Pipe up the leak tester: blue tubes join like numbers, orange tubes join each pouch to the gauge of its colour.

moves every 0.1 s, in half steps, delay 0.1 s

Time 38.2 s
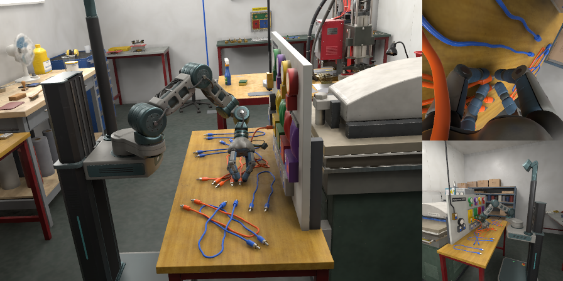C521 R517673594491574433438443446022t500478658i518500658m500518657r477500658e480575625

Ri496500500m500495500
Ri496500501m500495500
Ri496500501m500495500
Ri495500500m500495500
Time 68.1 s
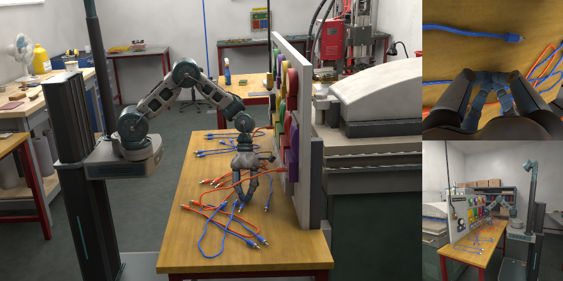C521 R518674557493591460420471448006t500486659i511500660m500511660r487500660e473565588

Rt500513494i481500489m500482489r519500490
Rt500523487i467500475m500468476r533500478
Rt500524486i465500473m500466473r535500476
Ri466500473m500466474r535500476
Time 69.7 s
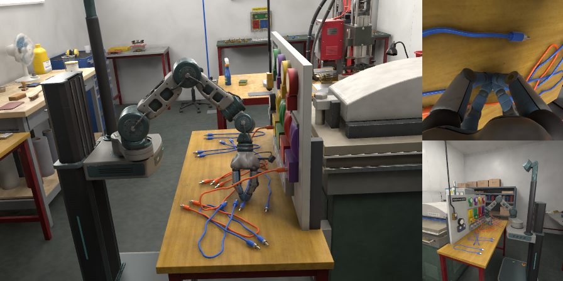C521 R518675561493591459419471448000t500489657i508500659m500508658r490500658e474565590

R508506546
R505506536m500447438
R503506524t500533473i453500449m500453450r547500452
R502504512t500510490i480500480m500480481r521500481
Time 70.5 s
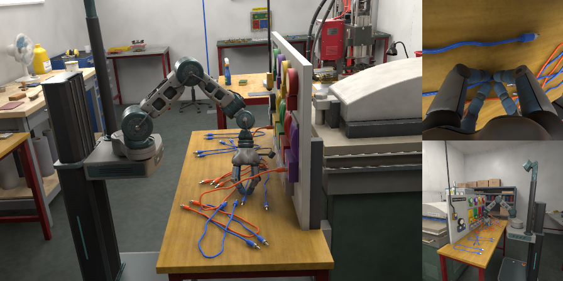C521 R519675569493591459420471448023t500479655i521500656m500521656r480500655e475565594

R500498492496500501500t500484503i506500501r485500502
R498500482490500501500t500487502m500502500r488500501
R496502472482500503500t500497501i496500499m500495498r499500500
R493504464475500506500t500513496i481500492m500480491r520500493
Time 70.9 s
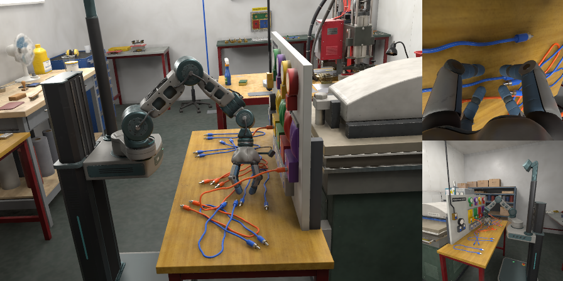C521 R519673566493589454420468450046t500465657i531500657m500530657r465500656e476565595

R493504464471500507500t500528488i463500479m500462478r541500480e527534527
R496502472468500506500t500537478i452500462m500453461r552500462
R497496482470500505500t500492504i515500506m500517507r488500506
R499496490474500504500t500481510i521500510r479500510
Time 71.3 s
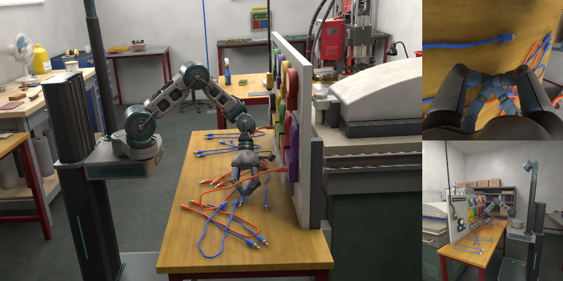C521 R518673559490579439421456457000t500489647i509500647m500508647r491500647e480570599

R498498494484500503500
R499500496492500500500
R499500498
hold
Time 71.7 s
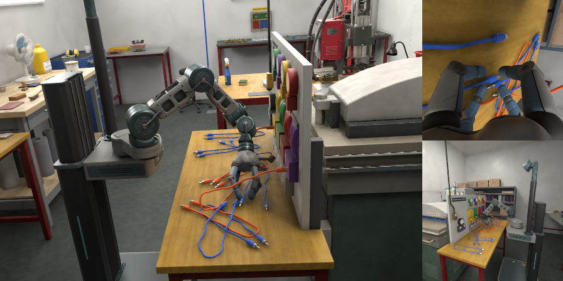C521 R518672558488572431422451462040t500470657i529500657m500530657r471500657e483574604

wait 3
R500502500
Rt500498501
hold
Rr498500501
hold
R499502498
R502502493504500501500
R504502486
R505502482504500501500t500497501r498500501
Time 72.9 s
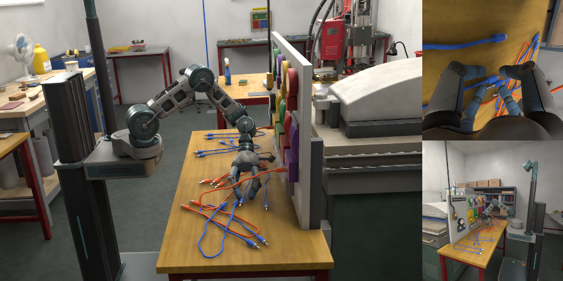C521 R518672558488572432422451461041t500470657i530500657m500530657r470500657e483573604

R503502484504500499500r498500501
R500502485504502499500
R493504485502504499500r498500501
R488504487500508500500
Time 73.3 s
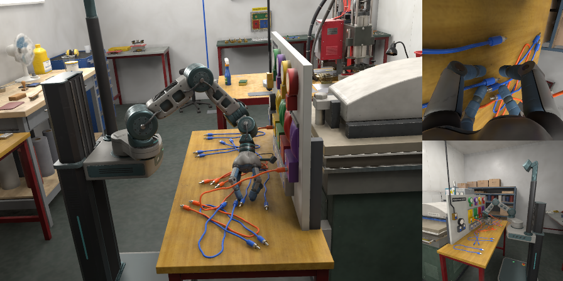C521 R518672555488575434421453460042t500470658i530500657m500530657r470500658e483573601

R480504489498512501500
R477504493497516503500
R480502498497514503500r497500501
R493502504496510501500
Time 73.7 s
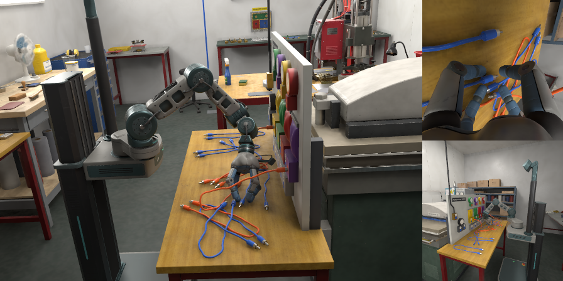C521 R515672553483574435418453467042t500469658i530500657m500530657r470500658e483573600

R500504508496506501500
R502504508497504503500r497500500
hold
hold
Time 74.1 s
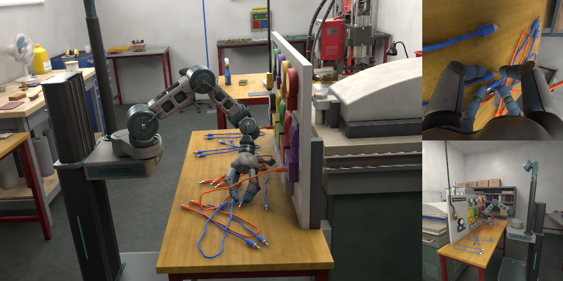C521 R514672554479572434417451473042t500470658i530500657m500530657r470500658e485575601

R501492496500502500500t500496501i501500500m500501500r496500501
R501486491500504500500
R501496489500506500500t500498500r499500500
R500514492t500501499i501500500r501500499
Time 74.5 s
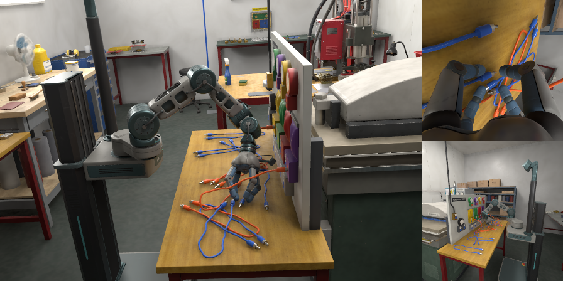C521 R514671553478572434417451474045t500467658i531500657m500531657r467500658e485574601

R501516496500502500500t500502499r502500499
R500510500t500505500i495500500m500495500r505500500
hold
R499510498t500503501m500495500r503500501
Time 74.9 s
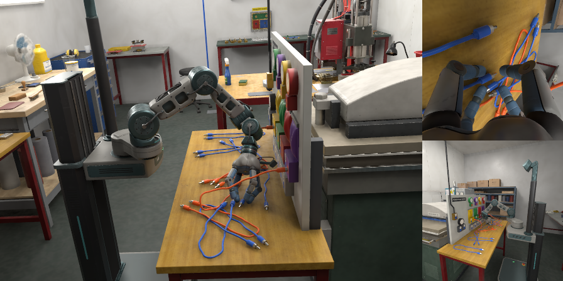C521 R515672552477572435416451476042t500470657i531500657m500531657r470500657e487576600

R499510498t500504501i495500500m500495500r503500501
R499512498t500504501i495500500m500495500r503500501
Rt500504501i495500500m500495500r503500501
Rt500498501i495500500m500495500r497500501
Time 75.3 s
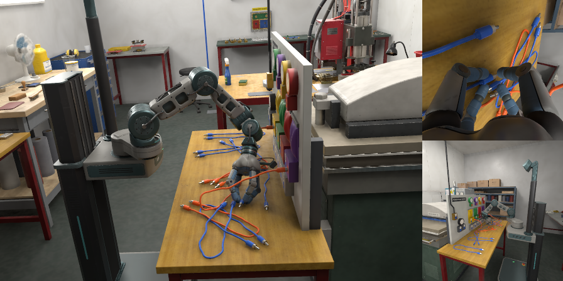C521 R515673553477572435416451476026t500479657i524500657m500524657r478500656e487576600

R497508497i495500500m500495500
Rt500497500i495500500m500495500
Ri495500500m500495500
Ri495500500m500495500
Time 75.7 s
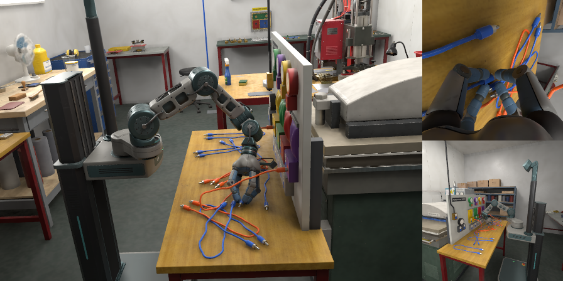C521 R515674553477572435416451476021t500479657i519500658m500519658r478500656e487576600

Ri495500500m500495500
R499508498501500502500i495500500m500495500
Ri495500500m500495500
Ri495500500m500495500
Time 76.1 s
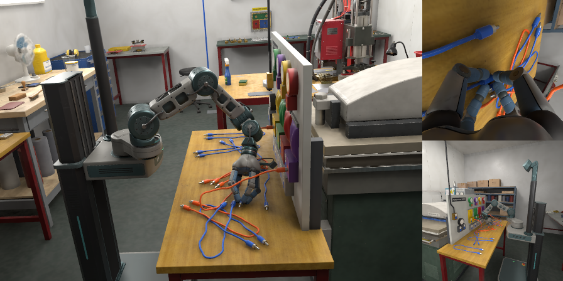C521 R515674553477572435416451476016t500479656i513500658m500513658r478500656e487576600

R497506499i494500500m500494500
Rt500498501i497500499m500497499
R497504497t500513493i475500483m500475483r520500490
Rt500528482i457500460m500457460r540500471
